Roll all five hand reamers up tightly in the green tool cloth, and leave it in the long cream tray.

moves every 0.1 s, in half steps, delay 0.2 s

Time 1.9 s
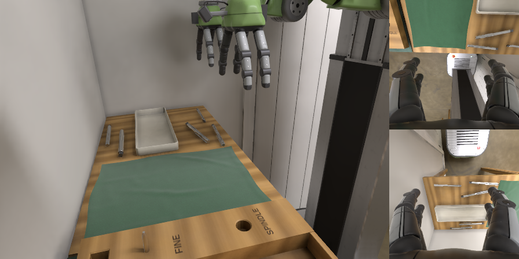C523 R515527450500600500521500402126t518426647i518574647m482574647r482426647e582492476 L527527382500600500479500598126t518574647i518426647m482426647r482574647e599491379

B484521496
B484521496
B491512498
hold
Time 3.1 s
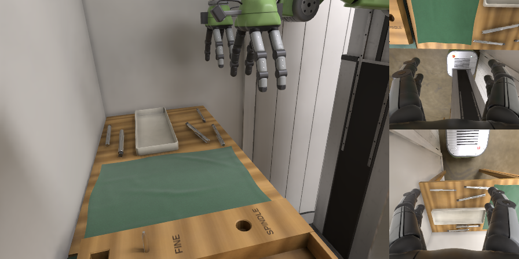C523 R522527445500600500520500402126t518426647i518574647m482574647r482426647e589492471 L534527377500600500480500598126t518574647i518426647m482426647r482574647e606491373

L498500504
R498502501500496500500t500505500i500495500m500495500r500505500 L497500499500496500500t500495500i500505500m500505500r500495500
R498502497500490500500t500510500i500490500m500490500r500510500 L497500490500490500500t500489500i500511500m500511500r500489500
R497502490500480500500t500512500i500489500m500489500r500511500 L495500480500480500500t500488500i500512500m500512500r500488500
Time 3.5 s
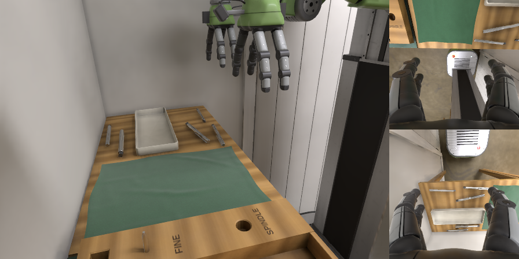C523 R523527444500600500520500402126t518426647i518574647m482574647r482426647e589492470 L534527376500600500480500598126t518574647i518426647m482426647r482574647e606491373

R493504488500472500500t500510500i500489500m500489500r500511500 L492502470500472500500t500490500i500511500m500511500r500489500
R490506487500468500500t500507500i500489500m500489500r500511500 L489502465500468500500t500493500i500511500m500511500r500489500
R487506486500466500500t500505500i500489500m500489500r500511500 L486502464500464500500t500495500i500511500m500511500r500489500
R487506486498464501500t500505500i500489500m500489500r500511500e484510493 L486502464498464501500t500495500i500511500m500511500r500489500e490502499
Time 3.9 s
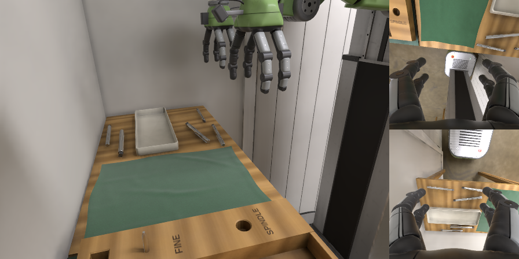C523 R521528443500600500533500406107t518439647i518562647m482562647r482438647e588492470 L533527373500600500467500594106t518561647i518439647m482439647r482561647e604492373

R487506486498464501500t500506500i500489500m500489500r500511500 L488502463498464501500t500494500i500511499m500511499r500489499
R489506485500464500500t500507499i500489495m500489495r500511495 L488502463500464500500t500493499i500511494m500511494r500489494
R489506485501464502500t500508500i500489491m500489491r500511491 L488502463500464500500t500492500i500512490m500512490r500488490
R489506485499464503500t500509499i500488485m500488485r500512485 L488504463498464501500t500491498i500513485m500513485r500487485
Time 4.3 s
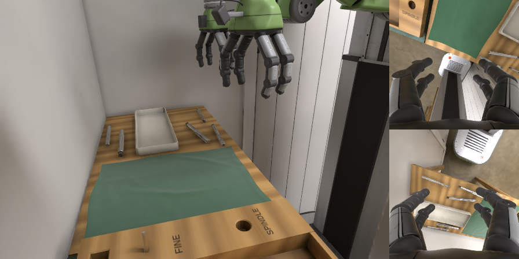C523 R519529440501600500554499416089t518445647i518550647m482550647r482450647e585493468 L530528366500600500446500584089t518555647i518450647m482450647r482550647e601492372

R490506487498464501500t500509496i500489488m500489488r500511488 L486502464498464501500t500491495i500511489m500511489r500489489
R490506487500464500500t500509492i500489492m500489492r500510492 L488502463498464501500t500491491i500510493m500510493r500490493
R487506486500464500500t500509489i500490497m500490497r500510497e483506491 L488502463498464501500t500491489i500510498m500510498r500490498e490504494
R487506486498464501500t500511488i500490499m500490499r500510499 L489502465500464500500t500489489i500506500m500506500r500494500
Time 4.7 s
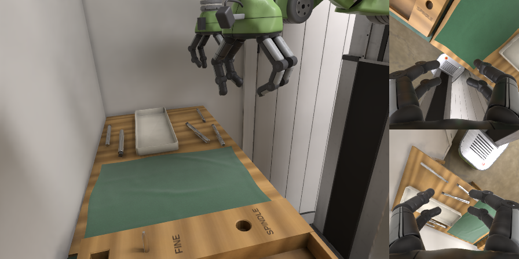C523 R515531437500600500576500435060t518457646i518532633m482532633r482468633e582493467 L526529357500600500424500565058t518543645i518469633m482469633r482531633e597493371

R490506487498464501500t500510492i500495500m500495500r500505500 L487500466500464500500t500490493i500505500m500505500r500495500
R490506487500464500500t500508495i500495500m500495500r500505500 L486500464498464501500t500492496i500505500m500505500r500495500
R487506486500464500500t500506498i500496500m500496500r500504500 L488502463498464501500t500492499
R487506486500464500500t500505500 L488502463498464501500t500494500
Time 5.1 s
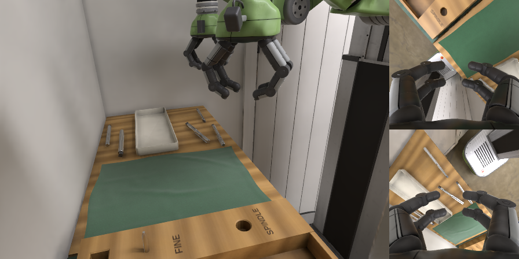C523 R513533434500600500591500458036t518470632i518522631m482522631r482478631e579494465 L523530349501600500409500542037t518530632i518477631m482477631r482523631e592493369

R489506485499464503500t500507500 L488502463500464500500t500495500e480494486
R490506487499464503500 L489502465500466500500t500496500e483492487
R488506488498466501500t500500499 L487502466498466501500t500499498i500504498m500504498r500496498e482494485
R488506488500466500500t500502499i500495498m500495498r500505498 L487502466498464501500t500499500i500499500m500499500r500501500e482498485
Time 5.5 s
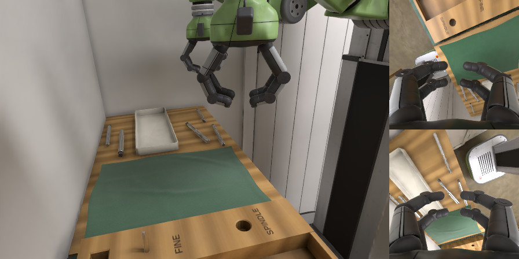C523 R510534431501600500599499484025t518477631i518518631m482518631r482482631e576493464 L520530341501600500401501516025t518522631i518481631m482481631r482519631e588494366

R488506488500466500500t500501500i500501500m500501500r500500501 L488500468498466501500t500499500i500499500m500499500r500501500e481496483
R491506489500470500500t500503500i500497499m500497499r500503499 L490500471498470501500e485496486
R495504491498478501500t500502501i500502501m500502501r500498501 L494502478498478501500e488496488
R498500497498488501500 L497500488501486502500e493498492
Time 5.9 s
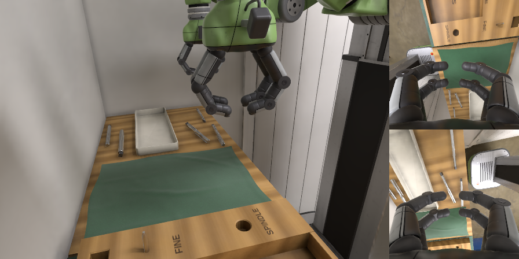C523 R507536428501600500600499509019t518480630i518516630m482516630r482484630e573492462 L517531334501600500400501491022t518520630i518482630m482482630r482518630e584493363

Ri500502501m500502501 Le497500495
hold
L503498501
hold
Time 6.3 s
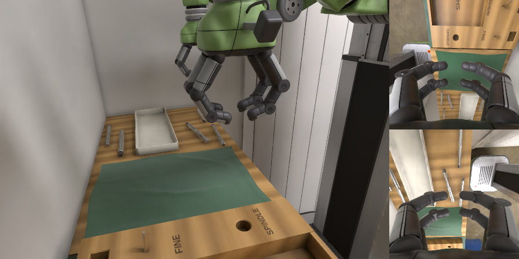C523 R506536426501600500598499520019t518482631i518517630m482517630r482483631e572492461 L515531330500600501402500479022t518519631i518481630m482481630r482519630e582492361

R500500500500498500500
L501498502
hold
L504496502
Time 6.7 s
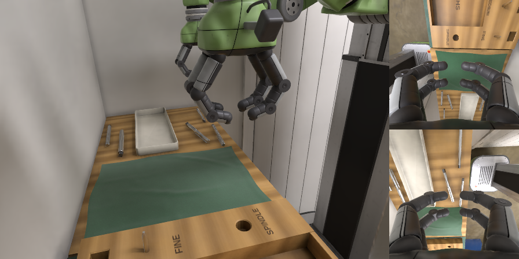C523 R506536427501600500598499520019t518482631i518518631m482518631r482483631e572492461 L516531330500600500402500479022t518519631i518481630m482481630r482519630e582492361

hold
hold
hold
L501500502
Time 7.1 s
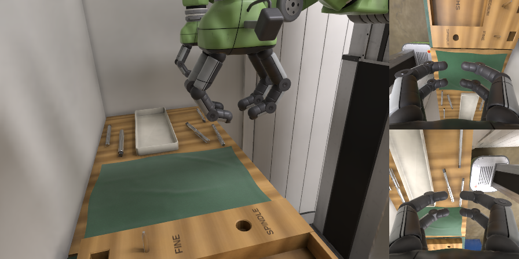C523 R506537426501600500598499521019t518482631i518518631m482518631r482483631e572492461 L516531330500600500402500479022t518519631i518481630m482481630r482519630e582492361

R503506501e500512500 L501508502e498506501
R503520501e500526500 L501520502e498520501
R501536502e500538500 L503536501e500536500
R501548502e500546500 L503548501e500546500
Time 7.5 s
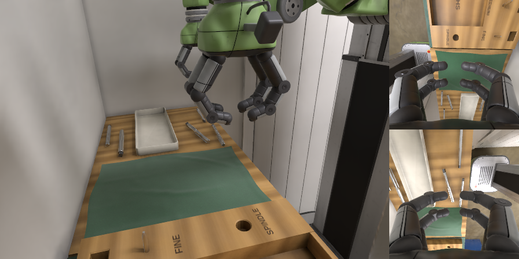C523 R506538426501600500598499521019t518482631i518518631m482518631r482483631e572493461 L516533330500600500402500479022t518519631i518481630m482481630r482519630e582492361

R501552502e500550500 L503552501e500550500
R503546501e500548500 L501546502e498548501
R503542501e500544500 L501540502e498544501
R503542501e500542500 L503540501e498542501
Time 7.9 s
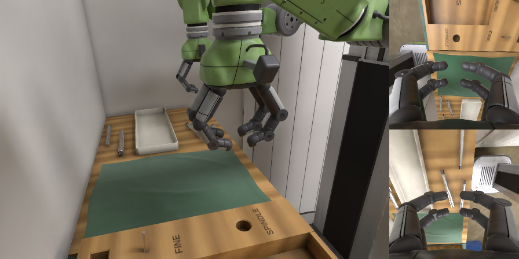C523 R506548426501600500598499521019t518482631i518518631m482518631r482483631e572502461 L516543330500600500402500479022t518519631i518481630m482481630r482519630e583501361

R501540502e500542500 L503540501e498542501
R501536502e500540500 L501538502e498540501
R501526502e499534498 L501526502e497532499
R503512501e497520499 L503512501e497518499
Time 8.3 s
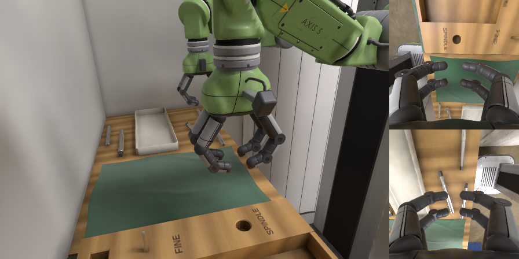C523 R506557426501600500598499521019t518482631i518518631m482518631r482483631e572511461 L516552330500600500402500479022t518519631i518481630m482481630r482519630e583511361

Re500508500
hold
hold
hold
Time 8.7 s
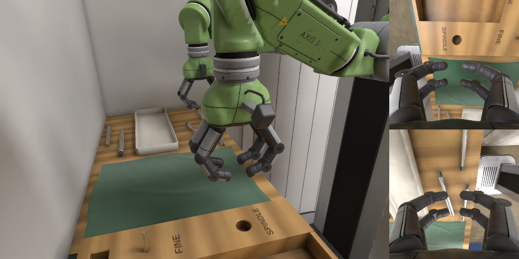C523 R506559426500600500598500521019t518482631i518518631m482518631r482483631e572516461 L516554330500600500402500479022t518519631i518481630m482481630r482519630e582515361

R496510493501494502500
R490520483501486502500
R487526473500480500500
R485528470498478501500
